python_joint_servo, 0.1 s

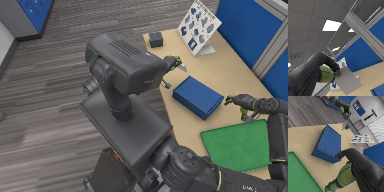R joints 61 57 -56 96 97 -67 -46, 500 -232 947, 13 0 -99, 27 96 4, 92, tips 15 -8 124, 23 98 126, 6 101 125, -10 40 66, -21 39 60. L joints 5 15 -16 124 -25 -37 36, 538 166 995, 85 -3 -53, -53 1 -85, 0, tips 15 -42 124, 24 -53 125, 7 -52 125, -10 -43 56, -22 -42 51. Torso joints 413. Base. Camera -77 -240 1664, 36 46 -81, 72 -69 -7
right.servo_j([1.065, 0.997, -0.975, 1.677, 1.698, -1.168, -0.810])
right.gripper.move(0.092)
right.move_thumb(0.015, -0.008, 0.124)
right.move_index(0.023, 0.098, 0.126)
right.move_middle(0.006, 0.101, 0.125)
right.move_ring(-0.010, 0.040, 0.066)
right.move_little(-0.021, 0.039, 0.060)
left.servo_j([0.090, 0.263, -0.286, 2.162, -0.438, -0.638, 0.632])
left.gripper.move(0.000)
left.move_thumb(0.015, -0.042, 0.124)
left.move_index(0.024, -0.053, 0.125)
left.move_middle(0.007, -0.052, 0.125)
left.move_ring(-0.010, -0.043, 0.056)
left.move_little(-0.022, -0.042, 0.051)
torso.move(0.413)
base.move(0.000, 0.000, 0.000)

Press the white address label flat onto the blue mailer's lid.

right.servo_j([1.155, 0.804, -1.013, 1.416, 1.733, -1.321, -0.967])
right.gripper.move(0.074)
right.move_thumb(0.015, 0.004, 0.125)
right.move_index(0.023, 0.090, 0.125)
right.move_middle(0.006, 0.089, 0.125)
right.move_ring(-0.010, 0.040, 0.067)
left.servo_j([0.136, 0.185, -0.440, 2.129, -0.647, -0.721, 0.732])
left.move_thumb(0.017, -0.059, 0.118)
left.move_index(0.022, -0.047, 0.123)
left.move_middle(0.006, -0.044, 0.121)
left.move_ring(-0.010, -0.042, 0.056)
